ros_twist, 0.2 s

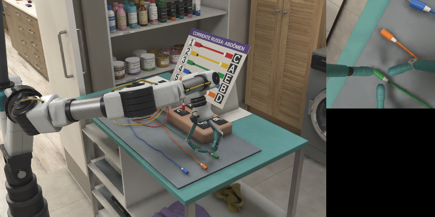R 634 -467 21, 0 -41 -91, -1 91 -41, 29, tips 0 -21 167, 18 11 167, -18 10 167. Base. Camera -175 -1384 832, 48 75 -44, 83 -56 -4

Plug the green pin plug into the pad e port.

twist: {linear: {x: 0.006, y: -0.003, z: -0.001}, angular: {x: -0.03, y: 0.02, z: 0.01}}
gripper: {position: 0.029}
thumb: {thumb_x: 0.000, thumb_y: 0.000, thumb_z: 0.000}
index: {index_x: 0.000, index_y: 0.000, index_z: 0.000}
middle: {middle_x: 0.000, middle_y: 0.000, middle_z: 0.000}
cmd_vel: {linear: {x: 0.000, y: 0.000}, angular: {z: 0.00}}
